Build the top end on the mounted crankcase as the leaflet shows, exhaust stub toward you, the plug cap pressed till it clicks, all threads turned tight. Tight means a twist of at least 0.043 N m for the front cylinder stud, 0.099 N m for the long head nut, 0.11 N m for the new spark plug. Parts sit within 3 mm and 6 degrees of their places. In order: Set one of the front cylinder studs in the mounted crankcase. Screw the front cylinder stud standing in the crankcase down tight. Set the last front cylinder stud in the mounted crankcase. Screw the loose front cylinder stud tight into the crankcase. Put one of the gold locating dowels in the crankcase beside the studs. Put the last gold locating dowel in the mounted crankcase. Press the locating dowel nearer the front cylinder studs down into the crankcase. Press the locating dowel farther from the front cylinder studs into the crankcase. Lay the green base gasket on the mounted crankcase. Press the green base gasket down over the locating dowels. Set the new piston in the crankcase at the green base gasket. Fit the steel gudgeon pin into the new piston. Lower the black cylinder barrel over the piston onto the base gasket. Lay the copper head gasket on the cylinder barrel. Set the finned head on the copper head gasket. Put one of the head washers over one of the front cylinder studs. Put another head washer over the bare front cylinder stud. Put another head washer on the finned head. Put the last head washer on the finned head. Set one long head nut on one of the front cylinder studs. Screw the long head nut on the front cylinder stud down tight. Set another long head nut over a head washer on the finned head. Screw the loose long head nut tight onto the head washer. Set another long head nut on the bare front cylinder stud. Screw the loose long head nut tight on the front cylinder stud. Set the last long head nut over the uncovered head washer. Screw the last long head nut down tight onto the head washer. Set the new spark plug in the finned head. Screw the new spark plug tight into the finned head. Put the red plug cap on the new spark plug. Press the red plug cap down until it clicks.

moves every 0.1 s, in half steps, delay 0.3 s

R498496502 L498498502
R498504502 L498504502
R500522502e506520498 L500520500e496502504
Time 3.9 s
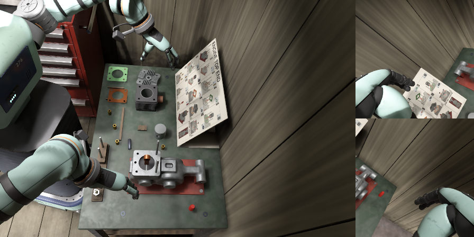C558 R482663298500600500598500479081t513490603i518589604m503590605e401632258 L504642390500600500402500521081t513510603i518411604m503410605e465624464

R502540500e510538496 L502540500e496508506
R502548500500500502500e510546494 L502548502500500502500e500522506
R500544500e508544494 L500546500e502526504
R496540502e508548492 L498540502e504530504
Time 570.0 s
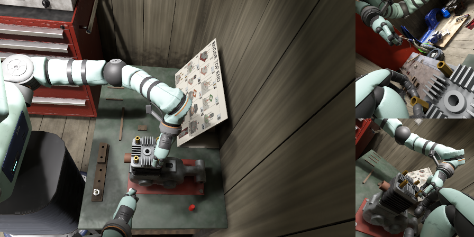C558 R490677289507598520534479592014t514520591i514558592m506536562e436668211 L510686328498600495537505593002t515471589i517450593m506463553e468667394

L499498508503430499500t499500500i503499500
L498496510500404500500t499501499i501497500
L497496507500392500500t500502500i501498500
L498498504498386499500t500503500i500498499
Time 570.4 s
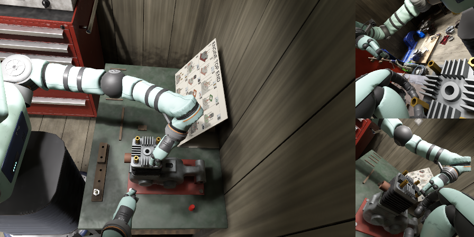C558 R490677289507598520534479592014t514520591i514558592m506536562e436668211 L510686328498600496536505593003t515472590i518450593m506463553e468670392

L499498502498384499500t500505501i499495499m500500503e488494558
L497498503498384499500t500503500i498495498m500500505
L495496502498386499500t500502501i497497499m500500505
L495496502498386499500m500500505
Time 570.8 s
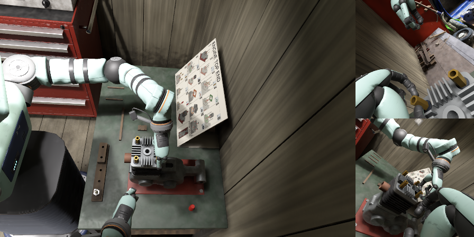C558 R490676290507598520534479592014t514520591i514558592m506536562e436668211 L510686329502600497455504589008t515475590i518446593m506464554e466673409

L495496502498386499500t500499501i498502500m499500505
L495496502498386499500t500495500i499505500
L496496500501386498500
L496496500503386499500i500505500
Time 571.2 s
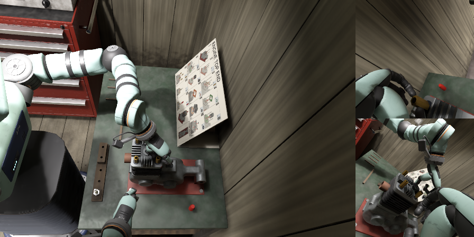C558 R490677290507598520534479592014t514520591i514558592m506536562e436668211 L509686329504600499403504523011t514477591i515443592m506464561e466658406

L495496502502386501500t500503500i500505500
L495498502502388501500i501505500e455434367
L497498501500392500500i501505500e446454359
L498492499499462497500i501505500e466470442
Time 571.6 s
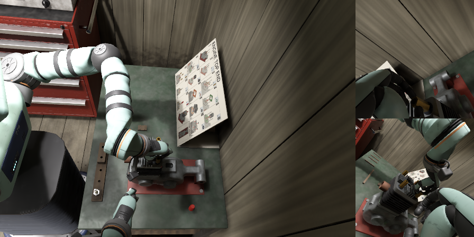C558 R490677289507598520534479592014t514520591i514558592m506536562e436668211 L509686329504600503419505441006t514474591i515448592m505464563e462639384

L497490501498556499500i500505500
L497496507497602501500t500498499i500502498m500499500
L498498506498614499500t501495498i501504496m500499498e537540625
L498498499498614499500t501492497i502507495m500500497e537572625
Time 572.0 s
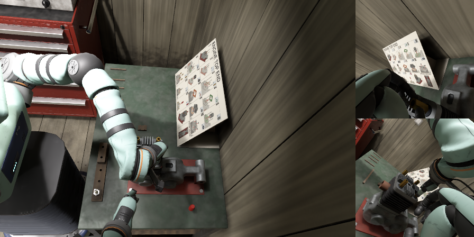C558 R491677289507598520534479592014t514520591i514558592m506536562e436668211 L509685329503600505435505424006t514477591i516452593m505464563e456631375

L499496497500612500500t501491497i502509495
L499496497500612500500m500500497
L496496498500614500500t501492497i501511494
L496496498498614499500m501500497
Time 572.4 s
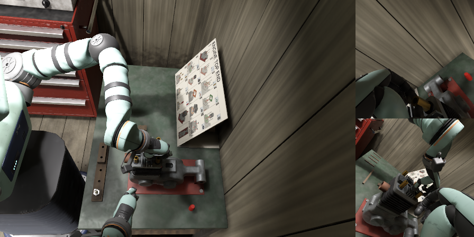C558 R491677290507598520534479592014t514520591i514558592m506536562e436668211 L510686329505600500400505499003t514474590i516452592m505464560e463643401

L496496500498614499500
L495498502500614500500m500500497
L495498502500614500500
L495498502499614502500
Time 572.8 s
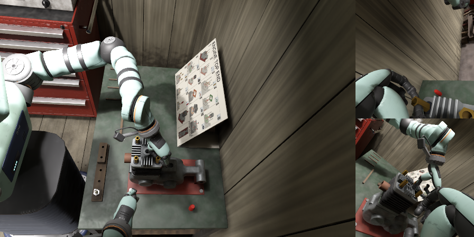C558 R491677289507598520534479592014t514520591i514558592m506536562e435668210 L510685328503600497435505575002t515472590i517452593m506463557e464660414

L495498502499614502500t501494497m500500498
L494498504499606502500
L494496504500594500500e503478373
L493496506500578500500m500499499
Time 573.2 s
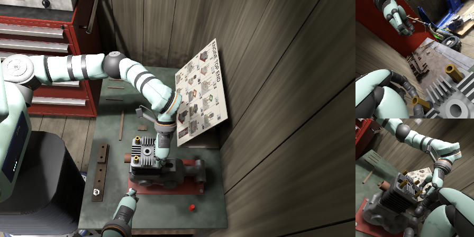C558 R490677289507598520534479592014t514520591i514558592m506536562e435668210 L510685328499600495514505599002t515472590i517451593m505463555e468667401

L493500506500546500500
hold
hold
L494498508
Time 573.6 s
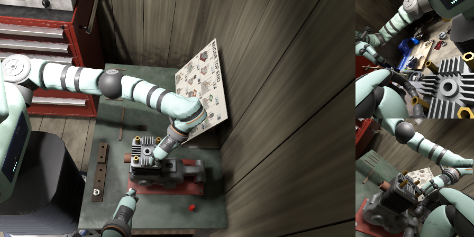C558 R490677289507598520534479592014t514520591i514558592m506536562e436668211 L510685327496600495564506577002t515472590i517451593m505463553e467662380

hold
hold
L495500507502464501500t501497499i500509495e510542543
L497500507502426501500t500499500i500502499e511570590
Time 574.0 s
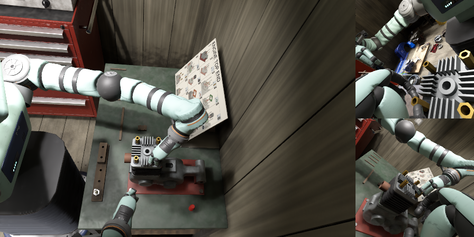C558 R490677289507598520534479592014t514520591i514558592m506536562e436668211 L510685327497600495565506576002t514472590i517451593m505462553e467661379

L498498510500406500500t501500500i500499501
L497498507500396500500t500501500i500498500
L496500505500388500500t500503500i500499499
L497500503497386501500t500503500i500499499
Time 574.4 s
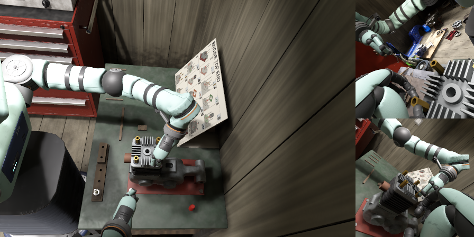C558 R490677290507598520534479592014t514520591i514558592m506536562e436668211 L510685328499600496525505597003t514472590i517449594m505462553e468672395

L497500501497386501500t499506501i499494499m500501502e491478542
L496500500497386501500t500504500i499494498m500500505
L493496501497386501500t500502500i498496498m500500505
L495496502500388500500i498500499m500500505
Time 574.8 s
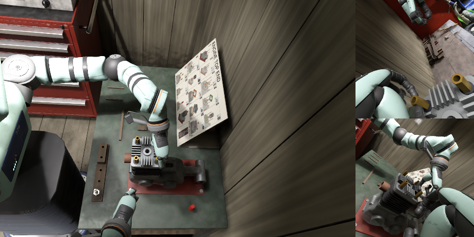C558 R490677290507598520534479592014t514520591i514558592m506536562e436668211 L510686329503600497444504582008t514475590i517446593m505463553e466671410

L496496500500386500500t501496501i499505500m500501505
L496498500500386500500t500496501
L495498502500386500500i500505500m500500503
L495496502500386500500t500498500i500505500
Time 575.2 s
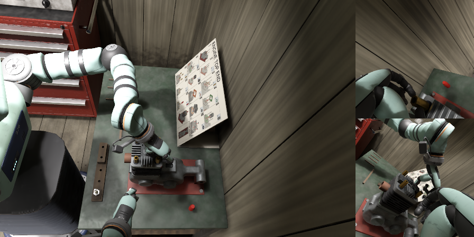C558 R490677290507598520534479592014t514520591i514558592m506536562e436668211 L509686329505600499401505511011t514477590i515443592m505463560e466655404

L495496502502386501500t500503500i500505500e460426371
L495498502504386502500i501505500e447444351
L497492501501428498500i501505500e456466396
L498490499499520497500i500505500e492480509
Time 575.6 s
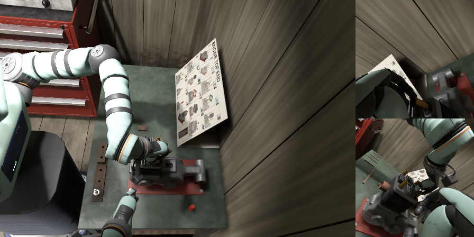C558 R490677289507598520534479592014t514520591i514558592m506536562e436668211 L509686329503600504427504432005t514475591i515450592m505463562e460637380

L498496506498588499500t500497499i500504498
L498496506498612499500t500493497i501507495m500500497
L497496501498616499500t501490496i502509493e538560628
L498496499500614500500
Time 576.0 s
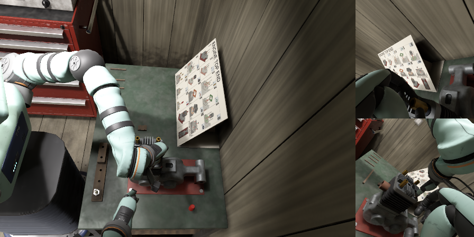C558 R491677289507598520534479592014t514520591i514558592m506536562e436668211 L509686329503600504427505432006t514477591i515452593m505463562e457631379

L498496499500612500500t501492497i502510494m500500497
L496496498500614500500
L496496500497614501500m500500497
L496496500497614501500i502510494m500500497
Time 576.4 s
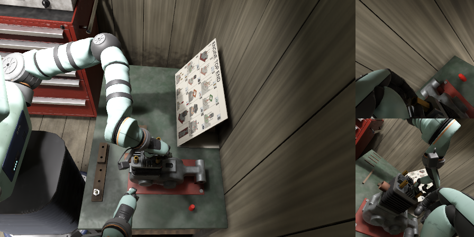C558 R491677290507598520534479592014t514520591i514558592m506536562e436668211 L510686329505600500401505512003t515473590i515452592m505463559e463645404

L496496500498614499500
L496496500498614499500
L496496500499614502500i502511493m500500498
L495496502499614502500
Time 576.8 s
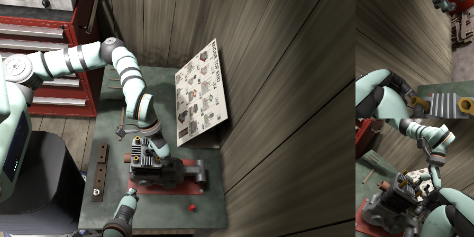C558 R491677289507598520534479592014t514520591i514558592m506536562e435668210 L510686328503600497445504583003t515473590i515452593m505463556e465661413

L493496501497610501500
L492496503497600501500m500499498e507486379
L493496506500586500500t502495498i497510494m500499499e495474365
L494498504500528500500t501498499i497505497e498506440
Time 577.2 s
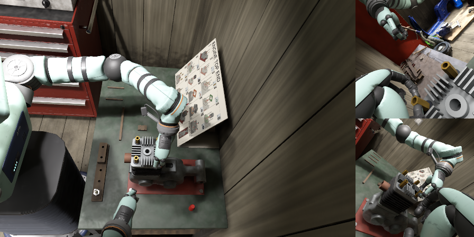C558 R491677289507598520534479592014t514520591i514558592m506536562e436668210 L510686327499600495526505596002t514472590i521452593m505463554e468666398

L496500505502458501500t500501500i499500500m500501501
L498498510502416501500i499497501
L499498508500398500500t501502500i501497500e496544594
L498498504498388499500i501498499e490530585
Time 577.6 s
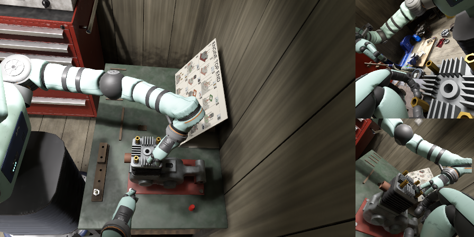C558 R490677289507598520534479592014t514520591i514558592m506536562e436668211 L509686327498600496545505589003t513473590i521452593m505462553e468668389

L497498501498386499500t500505500i500495498m500500502
L497498501498386499500i496493498m500500505
L497498503498386499500t500502501i494494499m500500505e494460524
L495496502498388499500i495498500m500500505
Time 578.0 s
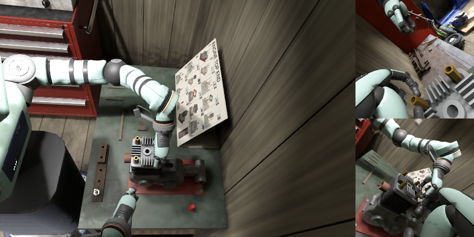C558 R490676290507598520534479592014t514520591i514558592m506536562e436668211 L510686328502600497467504594007t514475590i522447593m505463554e467673408

L494496499498388499500i496501500m500500504
L496496500498386499500t501497500i498504500m500500504
L496496500498386499500t501495500i499505500
L495496502500386500500i500505500
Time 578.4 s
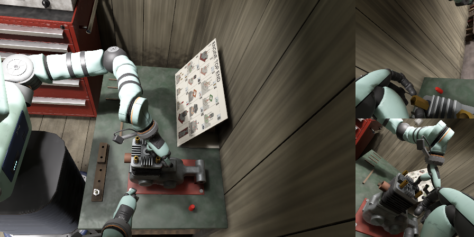C558 R490677290507598520534479592014t514520591i514558592m506536562e436668211 L510686329504600499407504536012t514477591i516443592m505464560e466661408

L495496502500386500500i500505500
L495496502500386500500t500503500i500505500
L495498502502386501500i500505500e452442359
L497496501500398500500i500505500e448466369
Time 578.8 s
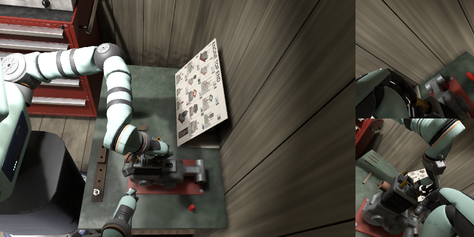C558 R490677289507598520534479592014t514520591i514558592m506536562e436668211 L509686329504600502412505453006t514474591i515448592m505464563e463642389

L498490499499442497500i501505500
Lt500499499i500501499
Lt501495498i501505496m500500498
Lt501491497i502508495m500500497
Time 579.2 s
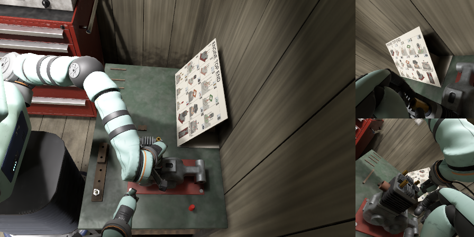C558 R490677289507598520534479592014t514520591i514558592m506536562e436668211 L509686329502600505462505408007t514477591i515452593m505464563e454634365

Lt501492497i502507496
Lt500496499i501504498m500500497
L496498500m500500497
Lt500498498
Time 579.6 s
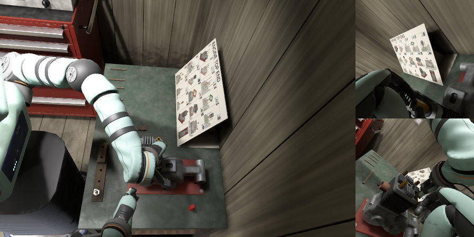C558 R490677290507598520534479592014t514520591i514558592m506536562e436668211 L509686329502600505462506408004t515475590i517453592m505463560e454634365

Li500505497m500500497
Lt500497498i500506497
Lt500498499i500505497m500500497
Lt500497499i501506497
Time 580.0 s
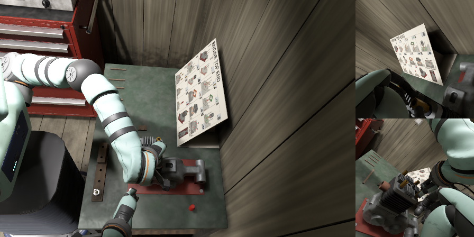C558 R491677290507598520534479592014t514520591i514558592m506536562e436668211 L509686329502600505462505408004t515474590i516452592m505463557e454634364

L497498501500534500500t500496498i502507496m500500498
L497498503500580500500t500495497i502508495m500499498
L498498504497608501500t500494497i501509494
L499496502497614501500i501510494
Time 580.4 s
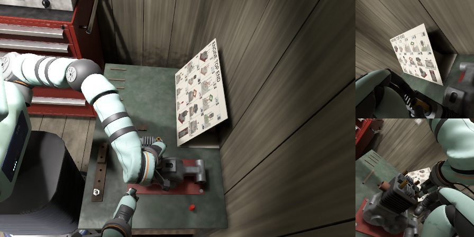C558 R490677289507598520534479592014t514520591i514558592m506536562e436668211 L509686329502600505453506412003t515474590i516452592m506463554e455633368

L497496501498614499500
L497496501498614499500
L497496501498616499500i501509495
L496496500499616497500i501510494
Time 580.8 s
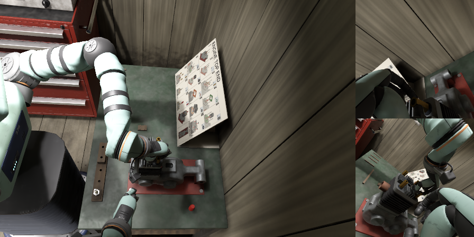C558 R491677290507598520534479592014t514520591i514558592m506536562e436668211 L509686329504600501403504475004t515473590i516452592m506462553e462638394

L495496502499614497500
L497496503500614500500e507584529
L497496503500614500500
L497496503498614499500
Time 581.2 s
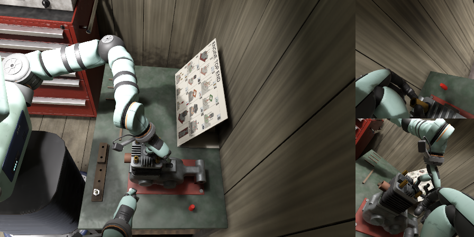C558 R491677289507598520534479592014t514520591i514558592m506536562e435668210 L510686328504600498418504558003t515473589i515452592m506462553e464656412

L497496503497614501500
L497496503497614501500
L497496503498608499500
L496494505498598499500e505474373
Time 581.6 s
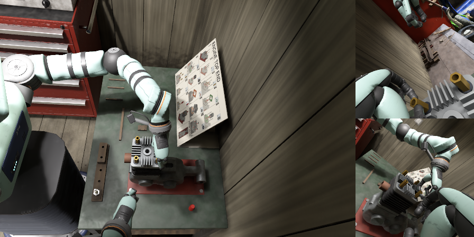C558 R490677289507598520534479592014t514520591i514558592m506536562e435668210 L510686328500600496491504599003t515473590i515452592m506462553e467667406

L496496505498570499500t499496498i501507496
L496498505500500500500t500499500i500502499e500518485
L497498507503436499500t500501500i500499500e505552565
L499498508503404499500t501502500i500498500
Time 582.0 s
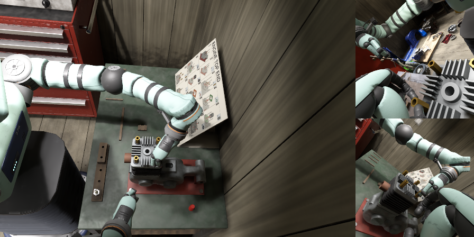C558 R490677289507598520534479592014t514520591i514558592m506536562e436668211 L509686327497600495557506582003t515473589i515452592m506462553e468664385

L499496508500390500500t501503500i500498499
L498498504498386499500t500503500i500499499
L498498504498384499500t499505501i499494499m500501502
L497498503498384499500t499502501i499494499m500500505
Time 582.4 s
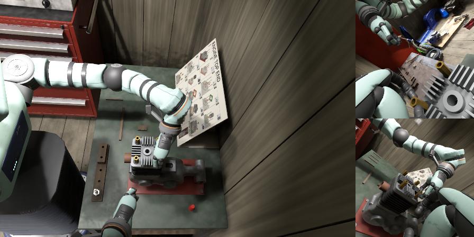C558 R490676290507598520534479592014t514520591i514558592m506536562e436668211 L509686328500600496499504600007t515475589i515448593m506462553e468673402

L495496502498386499500m500500505e496452509
L495496502498388499500i500499499m500500505
L497496503498388499500t500499500i500501500m500501506
L496496500498386499500t500495500i500505500
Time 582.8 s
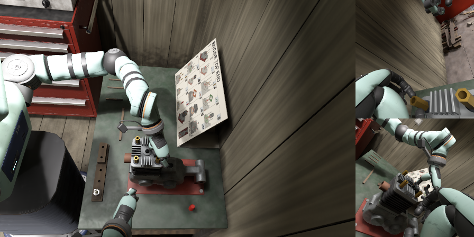C558 R490677290507598520534479592014t514520591i514558592m506536562e436668211 L509686329503600498423504563013t514478590i514442592m506463557e466665411

L496496500500386500500
L495496502503386499500i500505500
L495496502503386499500i500505500
L495498502502386501500t500504500i501505500e457436368
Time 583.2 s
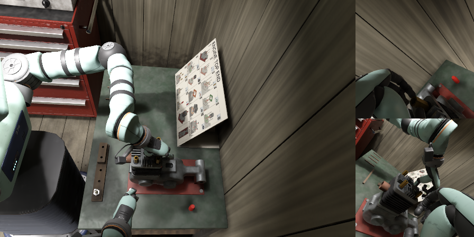C558 R490677289507598520534479592014t514520591i514558592m506536562e436668211 L509686329504600500402504483007t514475590i515446592m506464562e465648397

L495496502500388500500t500504500i501505500e446454357
L497492501499454497500
L498492499499548497500t501497499i500502499m500500499
L498498506500600500500t501492498i501506496m500500498
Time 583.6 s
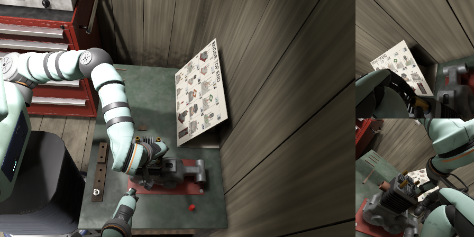C558 R490677289507598520534479592014t514520591i514558592m506536562e436668211 L509687329502600505449505414007t514477591i515451592m506464562e456633370

L498496506499612502500t501489496i502509494m500500497e539546626
L497496501497614501500m500500497
L498496499498614499500t501492497i502509495m500500497
L498496499498614499500i501509495m500500497
